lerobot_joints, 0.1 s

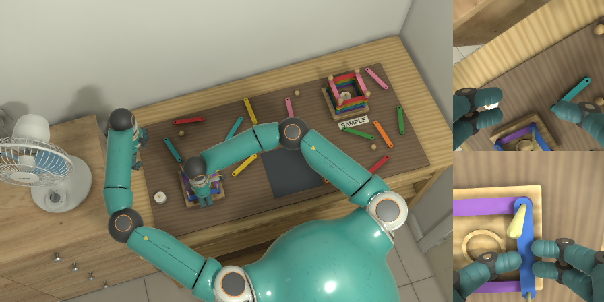R joints 130 12 -92 71 -73 76 94, 444 172 47, 0 0 -100, -98 18 0, 9, tips 0 -16 130, 12 11 131, -12 11 131. L joints 115 64 -73 65 -84 98 -17, 629 305 151, 0 1 -100, 72 -69 -1, 50, tips 0 34 131, 12 -33 132, -12 -33 132. Torso joints 385. Base. Camera -129 252 1585, 40 -13 -91, -44 -90 -7
{"right_j1.pos": 130.3, "right_j2.pos": 11.7, "right_j3.pos": -92.2, "right_j4.pos": 71.0, "right_j5.pos": -73.2, "right_j6.pos": 75.7, "right_j7.pos": 94.3, "right_grip.pos": 7, "right_thumb_x.pos": 0.0, "right_thumb_y.pos": -15.6, "right_thumb_z.pos": 129.7, "right_index_x.pos": 11.5, "right_index_y.pos": 11.1, "right_index_z.pos": 130.7, "right_middle_x.pos": -11.5, "right_middle_y.pos": 10.8, "right_middle_z.pos": 130.9, "left_j1.pos": 114.6, "left_j2.pos": 64.3, "left_j3.pos": -73.1, "left_j4.pos": 64.7, "left_j5.pos": -83.6, "left_j6.pos": 98.1, "left_j7.pos": -17.2, "left_grip.pos": 39, "left_thumb_x.pos": 0.0, "left_thumb_y.pos": 33.8, "left_thumb_z.pos": 131.1, "left_index_x.pos": 11.5, "left_index_y.pos": -32.9, "left_index_z.pos": 132.1, "left_middle_x.pos": -11.5, "left_middle_y.pos": -32.9, "left_middle_z.pos": 132.2, "t1.pos": 384.7, "forward.pos": 0.0, "left.pos": 0.0, "turn_left.pos": 0.0}

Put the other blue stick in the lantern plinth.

{"right_j1.pos": 130.2, "right_j2.pos": 11.7, "right_j3.pos": -92.3, "right_j4.pos": 71.0, "right_j5.pos": -73.3, "right_j6.pos": 75.6, "right_j7.pos": 94.3, "right_grip.pos": 10, "right_thumb_x.pos": 0.0, "right_thumb_y.pos": -17.6, "right_thumb_z.pos": 129.7, "right_index_x.pos": 11.5, "right_index_y.pos": 13.1, "right_index_z.pos": 130.7, "right_middle_x.pos": -11.5, "right_middle_y.pos": 12.8, "right_middle_z.pos": 130.9, "left_j1.pos": 114.5, "left_j2.pos": 64.3, "left_j3.pos": -73.1, "left_j4.pos": 64.6, "left_j5.pos": -83.6, "left_j6.pos": 98.1, "left_j7.pos": -17.2, "left_grip.pos": 39, "left_thumb_x.pos": 0.0, "left_thumb_y.pos": 33.8, "left_thumb_z.pos": 131.2, "left_index_x.pos": 11.5, "left_index_y.pos": -33.2, "left_index_z.pos": 132.2, "left_middle_x.pos": -11.5, "left_middle_y.pos": -33.4, "left_middle_z.pos": 132.3, "t1.pos": 384.7, "forward.pos": 0.0, "left.pos": 0.2, "turn_left.pos": 0.0}
